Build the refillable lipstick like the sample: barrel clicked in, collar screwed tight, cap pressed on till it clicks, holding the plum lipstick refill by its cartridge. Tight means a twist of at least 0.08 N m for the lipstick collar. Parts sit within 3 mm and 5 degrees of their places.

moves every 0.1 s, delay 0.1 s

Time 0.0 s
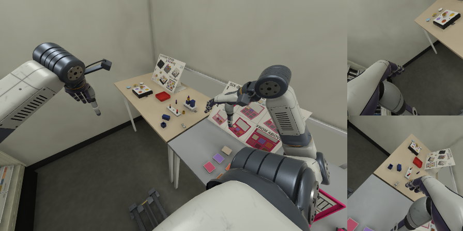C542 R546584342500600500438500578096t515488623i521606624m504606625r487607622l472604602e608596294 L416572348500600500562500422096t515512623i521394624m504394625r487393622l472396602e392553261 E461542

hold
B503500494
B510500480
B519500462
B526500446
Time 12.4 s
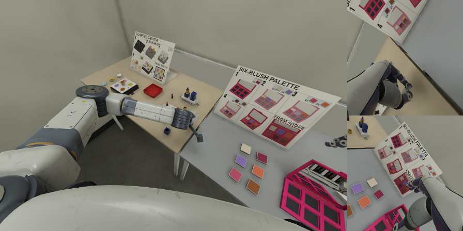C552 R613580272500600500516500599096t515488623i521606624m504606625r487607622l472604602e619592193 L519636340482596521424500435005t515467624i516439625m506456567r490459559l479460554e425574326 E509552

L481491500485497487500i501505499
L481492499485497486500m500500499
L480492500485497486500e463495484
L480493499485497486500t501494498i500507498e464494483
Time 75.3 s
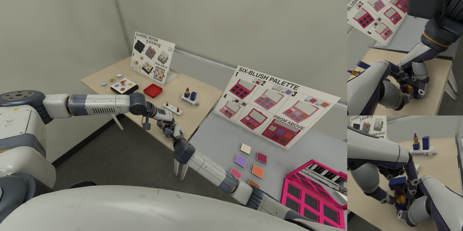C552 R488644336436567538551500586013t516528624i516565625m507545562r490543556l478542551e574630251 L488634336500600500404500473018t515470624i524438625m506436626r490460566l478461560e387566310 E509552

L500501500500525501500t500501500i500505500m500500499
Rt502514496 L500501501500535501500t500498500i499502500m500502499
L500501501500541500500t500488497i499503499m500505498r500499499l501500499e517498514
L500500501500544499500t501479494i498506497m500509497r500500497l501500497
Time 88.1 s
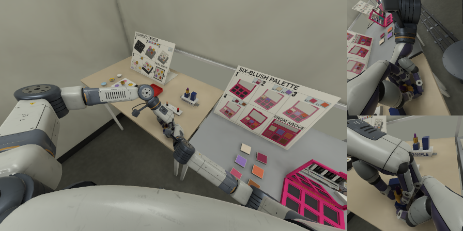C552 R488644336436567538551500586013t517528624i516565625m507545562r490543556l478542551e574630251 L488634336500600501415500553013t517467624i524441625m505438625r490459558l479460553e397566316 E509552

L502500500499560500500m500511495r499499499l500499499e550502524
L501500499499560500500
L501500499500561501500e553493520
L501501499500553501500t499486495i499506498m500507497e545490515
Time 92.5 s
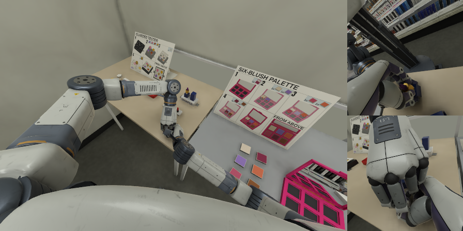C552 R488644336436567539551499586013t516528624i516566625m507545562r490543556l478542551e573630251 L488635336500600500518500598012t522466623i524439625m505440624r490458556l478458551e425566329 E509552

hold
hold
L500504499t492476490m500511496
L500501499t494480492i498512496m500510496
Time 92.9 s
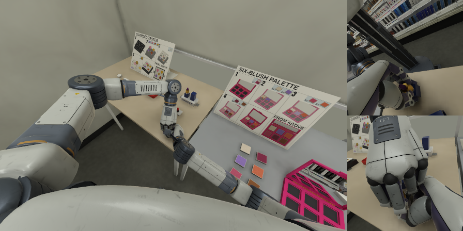C552 R488644336436567538551500586013t516528624i516566625m507545562r490543556l478542551e574630251 L488635336500600500518500598013t518467623i524439625m506438624r490458556l478458551e426566329 E509552

L500499499500501500500t497491498i499505499m500504499
L500498499t502500500i500499500m500500499
L500498499500483500500t502502500i500496500m500497500
L500499500500460500500t501502500e471504492
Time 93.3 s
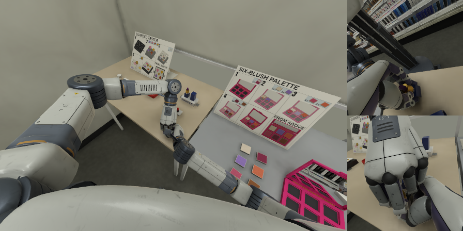C552 R488644336436567538551500586013t516528624i516565625m507545562r490543556l478542551e574630251 L488634336500600500518500598016t518469624i524439625m505437625r490458556l478458551e426565328 E509552

L499500500500444500500t500501499
L499500500500440499500e451502482
L501500499500439499500
L502501500500438500500e452494477
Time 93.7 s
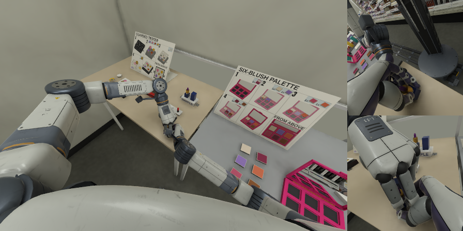C552 R489644336436566538551500586013t516528624i516566625m507545562r490543556l478542551e575630251 L487634336500600500457500590019t518470624i524436625m507436625r490458556l478458551e411567324 E509552

L501501500500442500500
L500500501501446499500m500501500e465486480
L501500500501452499500e476482486
L501500500501456500500
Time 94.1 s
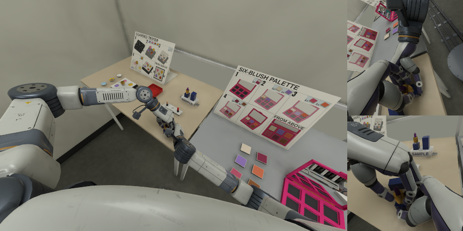C552 R488644336435566538551501586013t516528624i516565625m507545562r490543556l478542551e575630251 L488634336500600500403500526019t518471623i524436625m506436625r490458556l478458551e395564315 E509552

L501500499500461500500e487493491
L500500499500465500500t497499501i499504500m500504500r500502510l501503509e487511488
L500500500500477499500t497503501
Li499504500m501499500
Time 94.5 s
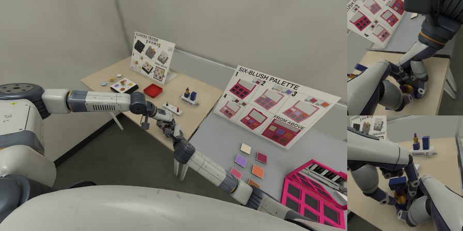C552 R488644336436567538551500586013t516528624i516565625m507545562r490543556l478542551e574630251 L488634335500600500403500475018t516471624i524438625m506437625r490459561l479460555e388561311 E509552

L500500501500499500500i500504500
Li500504500m500498500
Lt500498500i500499500m499500500
Lt501488497i499504498m499505498r500500499l500500499
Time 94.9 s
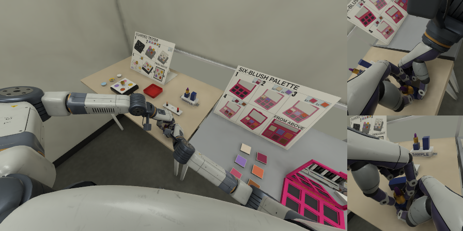C552 R488644336436567538551500586013t516528624i516565625m507545562r490543556l478542551e574630251 L488634336500600500404500472020t515474624i524442625m506436625r490459566l479461560e388563310 E509552

Lt502478493i498508496m500510496r500500497l500500497
Lt502479493i498510496m500510496l501500497
L500502501t501484495i499508497m500508497r500500497
L500505500t501484495i499508497m500509497r500500497l501499497
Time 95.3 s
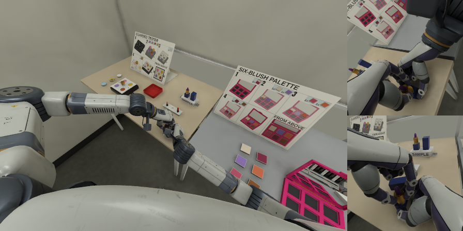C552 R488644336436567538551500586013t516528624i516565625m507545562r490543556l478542551e574630251 L488634336500600500404500472014t516469623i523442624m506438624r490459563l479461557e388563310 E509552

L500507500t501483495
L499508500500502500500t501480493i498510497m499510496r500500497
L499508501499512501500t501477492m499511496r500500497l500500498e505493506
L498508501499524501500t502475491i498511496m499512495l500500498
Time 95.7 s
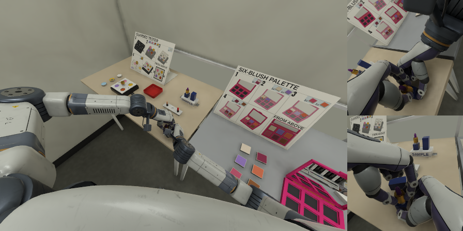C552 R488644336436567538551500586013t516528624i516566625m507545562r490543556l478542551e574630252 L488635336501600501404501473013t516469623i524443624m506439624r490459560l479460554e388564311 E509552

L499507502500533501500r499499497l500500498
L499507501500539501500t499476491m500510496l500499498e512519506
L499507500499546501500e519527509
L499507500499552500500t493476491i497512495r500499499l500499499e529523515
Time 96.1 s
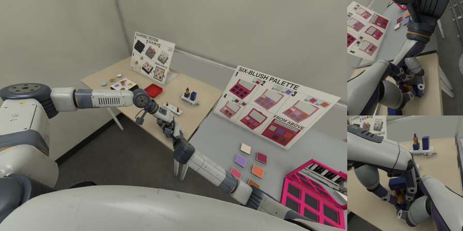C552 R488644336436567538551500586013t516528624i516566625m507545562r490543556l478542551e574630252 L488635336500600501402500519011t522467623i525442625m505441623r490459557l479460552e392563314 E509552

L500507499499557500500
L500506499499560501500t490478491i496513495r500498499l500499500
L500506499500562501500e552504525
L500506500500562501500t489478491i497513495e553501522
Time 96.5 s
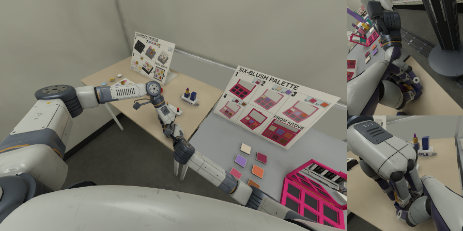C552 R488644336436567539551500586013t517528624i516566625m507545562r490543556l478542551e574630251 L488635336501600500441500581010t523467623i524442625m505441624r490457556l478458551e404569320 E509552

L500506500500562501500e553494520
L500507498500555502500t487478491e546492515
L500506499500535501500e530495509
L500506500500515501500t486478491e515499504
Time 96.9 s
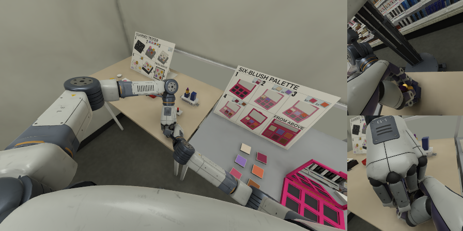C552 R488644336436567539552499586012t517528624i515566625m507545562r490543556l478542551e574630251 L488635336501600500513500599010t523467623i524442625m505441624r490457556l478458551e423567328 E509552

hold
Rt499513496 Lt487479491
hold
L501504499
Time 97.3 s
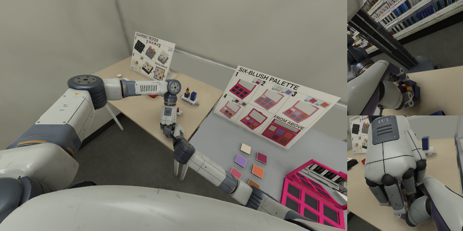C552 R488644336436567539552499586012t517528624i515566625m507545562r490543556l478542551e574630251 L488635336500600500518500598011t519467623i524443625m505439624r490457556l478458551e426566329 E509552

L502501499t496482493i498509496
L502499499t496491497i499503499m500506498
L502498500t501501500i500499500m500501499
L501498500500486500500t501503500i500497500m500498499
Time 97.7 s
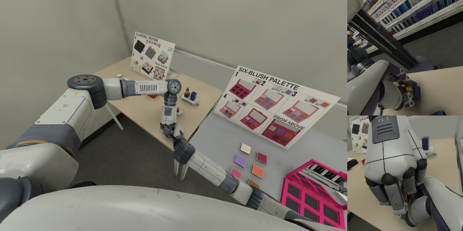C552 R488644336436567538551500586013t516528624i515566625m507545562r490543556l478542551e574630251 L488634336500600500519500598012t517467623i524444624m505437625r490457556l478458551e426566328 E509552

L501499500500463500500t501503500i500497500m500498499
L499500500500445500500m500498500e457503487
L499500500500440499500i500499500
L501500500500438499500
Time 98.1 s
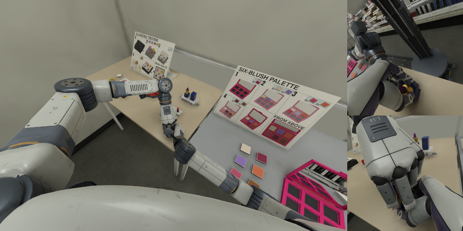C552 R489644336436567538551500586012t515528624i516566625m507545562r490543556l478542551e575630251 L487634336499600500469500595018t518471623i524440624m506436624r490457556l478458551e417567326 E509552

L503501500500438500500e451497476
L501500500500442500500t500499500m499500500
L500499500501447499500m499501500
L501500501501450499500e472487483
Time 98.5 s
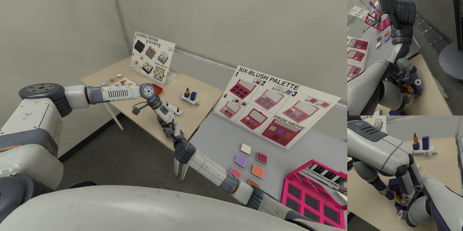C552 R488644336435566538551501586012t515528624i516566625m507545562r490543556l478542551e575630251 L488634336499600500410500543018t518470623i524439624m506436624r490457556l478458551e398566318 E509552

L501500501500455500500m499500500
L501500500500460500500e486494490
L501500500500464500500t497503501i499498501m501503501r500503510l501503509e488511488
L500500500500476500500m502503501
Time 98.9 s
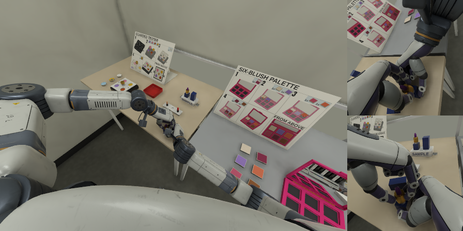C552 R488644336436567538551500586012t515528624i516566625m507545562r490543556l478542551e574630251 L488634336500600500401500486018t518471624i524439625m505437624r490457556l478458551e389562312 E509552

L499500500500490500500m502504501
Lt500496499i500502499m501501499l500500502
Lt501488497i500505498m500504497r500500499l500499498
L500501500t501486497i499506498m499505497r500500497l501500497
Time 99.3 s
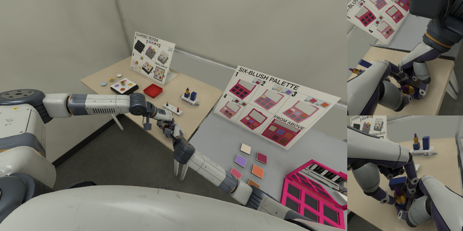C552 R488644336436567538551500586012t515528624i516566625m507545562r490543556l478542551e574630251 L488634336500600500404500472019t515472624i523438625m507438626r490460566l479461560e388565310 E509552

Li499505499m499506497l501500497
Lt500487496i499506498m499508497r500500497l501500497
L500501500t501483494i499509497m500510496r500500497
L500504500m500509496l500500498
L500506500m500510496r500500497l500500498
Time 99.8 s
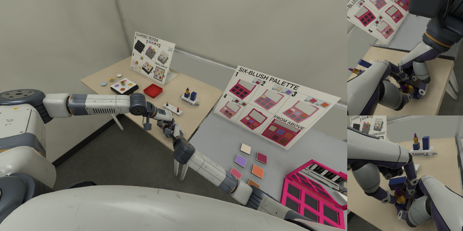C552 R488644336436567538551500586012t515528624i516566625m507545562r490543556l478542551e574630251 L488634336500600500404500472015t515469624i524440625m506439625r490460561l479461556e388565310 E509552

L500508500t501481494i498509497l500499498
L500509500500508500500t502478493i498510497m499511496r500499497l500499498e504497504
L499508500500521501500t502475491i498511496m499512495l500499498
Rt502512497 L499507501500532501500t502474490
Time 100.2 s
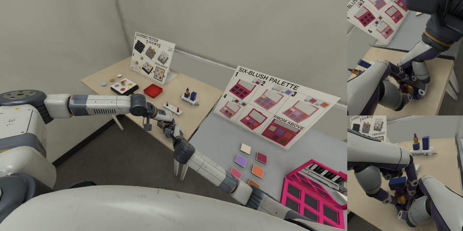C552 R488644336436567538551500586012t515528624i516566625m507545562r490543556l478542551e574630251 L488635336500600500404500473014t515469624i524441624m506440624r490460559l479460553e388565311 E509552

L499507501499538501500i498511496r500499499l500499499
L499507500499544500500t498474490l500499499e520506514
L499506499499548500500e528508518
L499506499499553501500t493475491i498513496m501509497r499499499e536511521
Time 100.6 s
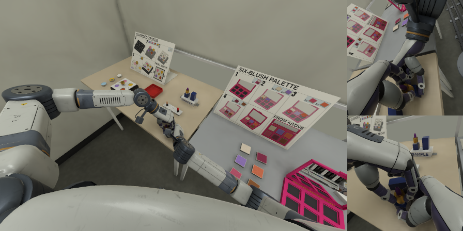C552 R488644336436567538551500586012t516528624i516566625m507545562r490543556l478542551e574630251 L488635337500600501403500522012t522468623i524440624m505442624r490459557l478459551e393564315 E509552

L500506499499558501500t491476490i498513495e543510523
L500507499499561501500e550507524
L499507500500562501500t490476490r500499500e552503522
L499506500500562501500e552499519
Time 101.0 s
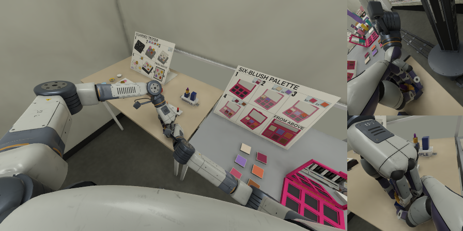C552 R488644336436567539551500586013t516528624i516566625m507545562r490543556l478542551e574630251 L488635336501600500435500576012t523468623i524440625m505442624r490458556l478458551e408566323 E509552

L499506500500560501500t488476490m500508496e549498515
L499507499500544502500e537499510
L500506500500522502500
L499506500500506501500
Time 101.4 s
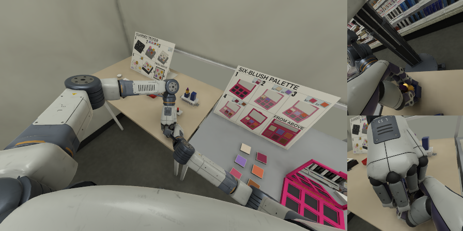C552 R488644336436567539552499586013t516528624i516566625m507545562r490543556l478542551e574630251 L488635336501600500514500599012t520468623i524440624m505441624r490457556l478458551e425566329 E509552

Lt490476491i497512496m501511496
hold
L501505500
L501502500
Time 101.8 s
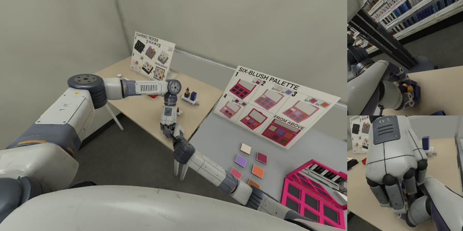C552 R488644336436567538551500586013t516528624i515566625m507545562r490543556l478542551e574630251 L488635336500600500518500598013t517468624i524441624m506440625r490457556l478458551e426565329 E509552

L501500500t495485495i499506498m500507498
Lt500497499i500501500m500502499
Rt499513497 Lt502502500i500498500m500499499
Lt501503500i500496500m500497499
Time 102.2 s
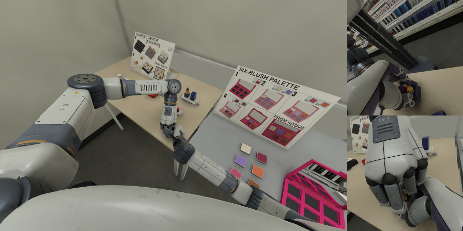C552 R488644336436567538551500586013t516528624i516566625m507545562r490543556l478542551e574630251 L488634336500600500519500598014t516469624i524441625m507439625r490457556l478458551e426565329 E509552

Lt500503500i500496500m500496500
hold
hold
hold
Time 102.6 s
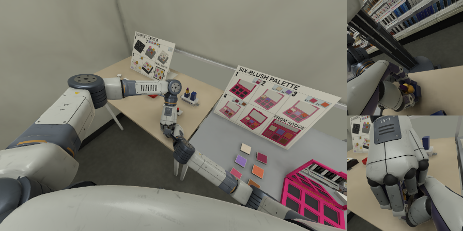C552 R488644336436567538551500586013t515528624i516566625m507545562r490543556l478542551e574630251 L488635336500600500519500598022t517473624i524437625m507435625r490457556l478458551e426565329 E509552

Rt501508498i501491498
Rt500501500i500499500
Rt500498500i500502500 Lt499500500i500499500m500499500r500501502l500500502
Rt500496500i500504500 Li500498500r500502506l500501503
Rt500494500i500506500m500499502r500499501l500499501 Lt498500500i500497500r500501505l501503504
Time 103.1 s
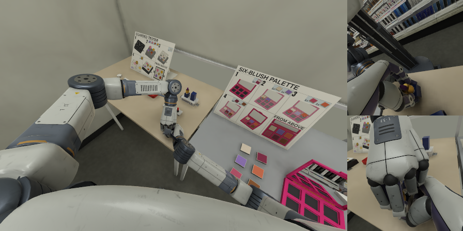C552 R488644336436567538551500586015t515526624i516567625m507545562r490543556l478542551e574630251 L488635336500600500519500598023t517473624i524436625m507434625r490458557l478458551e426565329 E509552

Rt500494500m500499506r500498504 Ll501502505
Rt500496500r500499503l501498505 Lr500500502l500500503
Rt500499500m499500506r500499507l501499504 Lr500500502l500500503
Rm499500506 L500495500t500502500i500497500m500497500r500500502
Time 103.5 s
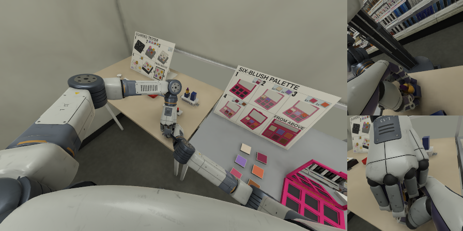C552 R488644336436567538551500586023t515520624i515573625m507544567r490541559l478540553e574630251 L488635336500600500519500598025t515473624i524434625m507434625r490459562l478461557e426565329 E509552

Rl500500502 L500484500r500500502
Rm500500502r500500502 L500472501t500502500r500500502l501500502
Rm500500502r500500502l500500502 L499463501e494481501
R502497498t500498500i499502500 L497457502r500501501e493475501
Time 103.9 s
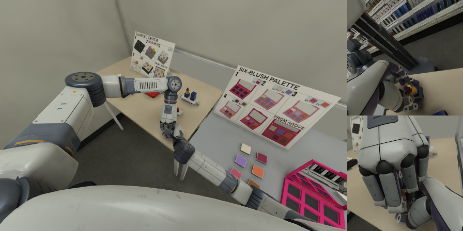C552 R488644336436567538551500586023t515520624i516573626m506544573r490541564l479540556e574630251 L488629336500600500519500598029t515475624i524431625m507431625r490459565l478461559e425563329 E509552

R509491495l500500502e510497500 L493451505r500501501
R516483493500499499500e518494501 L489448508
R520476494499496498500e524490506 L486447510
R521473503498493497500l501500501e527485515 L485448511e491466496
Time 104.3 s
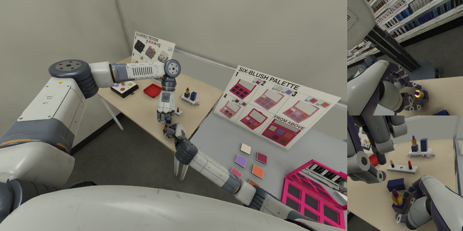C552 R490642335436567538551500586025t515519624i515575626m506544574r490541566l478540558e578629251 L486613337500600500519500598030t515475624i524431625m507431625r490460566l479461560e422552329 E509552

R521472519498489496500e529477531 L484448512e492460495
R518477535497486494500 L484449512e494458493
R514488544497484494500 L484449512e496461492
R508499543498485494500 L485451511e498462491
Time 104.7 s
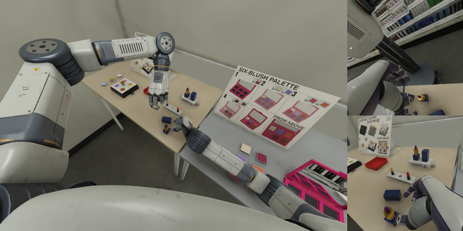C552 R499631340436572527539500592026t515519624i515575626m506544574r490541566l479539559e588621261 L479590342500600500519500598030t515475624i524431625m507431625r490460566l479461560e418538327 E509552

R501509531499488495500 L488459508e499473493
R496513517499492497500 L492471505e500484495
R496509507 L496486502
hold
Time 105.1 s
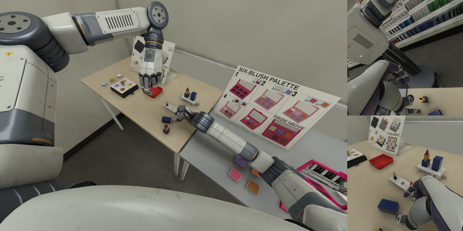C552 R501632351437576516524500597026t515519624i515575626m506544574r490541566l479540559e591613272 L475575345500600500519500598030t515475624i524431625m507431625r490460566l479461560e418527324 E509552

L500500501
hold
R499501499
R494506500500500499500
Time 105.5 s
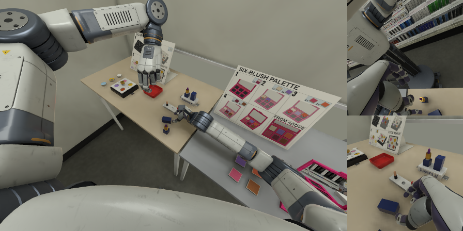C552 R500633353437576514522500598026t515519624i515575626m506544574r490541566l479540559e591613273 L474572346500600500519500598030t515475624i524431625m507431625r490460566l479461560e418526324 E509552

R487513502
R483518504
R482521504
R485518503
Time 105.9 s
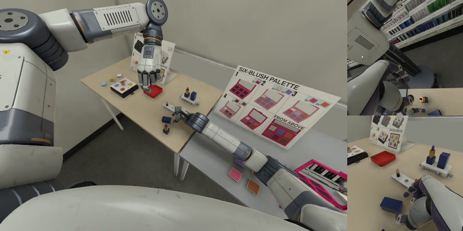C552 R496638353438577514522500598026t515519624i515575626m506544574r490541566l479540559e587615273 L474572346500600500519500598030t515475624i524431625m507431625r490460566l479461560e418526324 E509552

R489514502
R495507501
R498503500
hold
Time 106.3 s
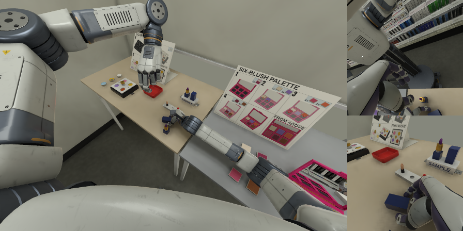C552 R491643354438577514522500598026t515519624i515575626m506544574r490541566l479540559e582617273 L474572346500600500519500598030t515475624i524431625m507431625r490460566l479461560e418526324 E509552

R500500500t500504500i500496500
Rt500505500i500494500
Rt500505500
Rt500504500i500494500
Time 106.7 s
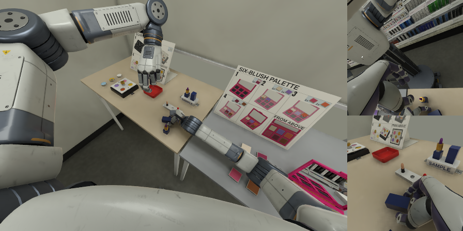C552 R491643354438577514522500598022t515521624i515572626m506544574r490541566l479540559e582617273 L474572346500600500519500598030t515475624i524431625m507431625r490460566l479461560e418526324 E509552

Rt500504500i500494500
Rt500504500i500494500
Rt500504500i500494500
Rt500503499i500496499
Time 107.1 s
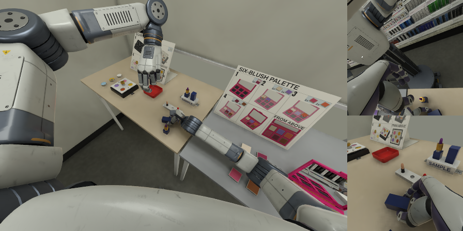C552 R491643354438577514522500598015t515525625i515566626m506544574r490541566l479540559e582617273 L474572346500600500519500598030t515475624i524431625m507431625r490460566l479461560e418526324 E509552

Rt501509498i502490497m500500498r500500498l500500499
Rt501516496i502484495m500500497r500500497l500500497
Rt502518495i503483494m500500497
Rt502519495i503483495m500500497r500500497l501500497
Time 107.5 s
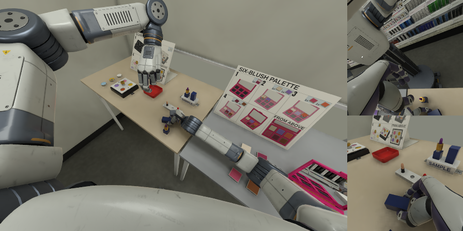C552 R491643354438577514522500598013t515526624i515564625m506544572r490541564l479540557e582617273 L474572346500600500519500598030t515475624i524431625m507431625r490460566l479461560e418526324 E509552

Rm500500497r500500497
Ri502483494m500500497l500500498
Rm500500497r500500497l500500498
hold
